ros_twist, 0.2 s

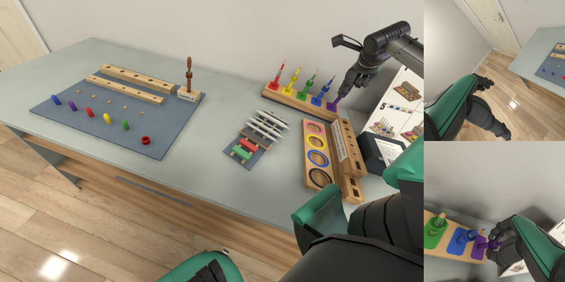R 342 -768 913, -12 -3 -99, 28 -96 -1, 20, tips 15 29 124, 25 62 126, 6 66 125, -10 43 56, -22 41 51. L 484 287 1290, 0 0 -100, -95 -30 0, 96, tips 15 12 123, 21 -106 124, 4 -106 125, -13 -107 122, -28 -104 102. Base. Head -32 39. Camera 166 -46 1208, 50 -42 -76, -52 -84 12

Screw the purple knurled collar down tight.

right_twist: {linear: {x: 0.000, y: 0.000, z: 0.000}, angular: {x: -0.02, y: 0.03, z: 2.01}}
right_gripper: {position: 0.021}
right_thumb: {thumb_x: 0.000, thumb_y: 0.000, thumb_z: 0.000}
right_index: {index_x: 0.000, index_y: 0.011, index_z: 0.000}
right_middle: {middle_x: 0.000, middle_y: -0.005, middle_z: 0.000}
right_ring: {ring_x: 0.000, ring_y: -0.003, ring_z: 0.005}
right_little: {little_x: 0.000, little_y: 0.000, little_z: 0.000}
left_twist: {linear: {x: 0.000, y: 0.000, z: 0.000}, angular: {x: 0.00, y: 0.00, z: 0.00}}
left_gripper: {position: 0.096}
left_thumb: {thumb_x: 0.000, thumb_y: 0.000, thumb_z: 0.000}
left_index: {index_x: 0.000, index_y: 0.000, index_z: 0.000}
left_middle: {middle_x: 0.000, middle_y: 0.000, middle_z: 0.000}
left_ring: {ring_x: 0.000, ring_y: 0.000, ring_z: 0.000}
left_little: {little_x: 0.000, little_y: 0.000, little_z: 0.000}
cmd_vel: {linear: {x: 0.000, y: 0.000}, angular: {z: 0.00}}
head: {pan: 0.00, tilt: 0.00}
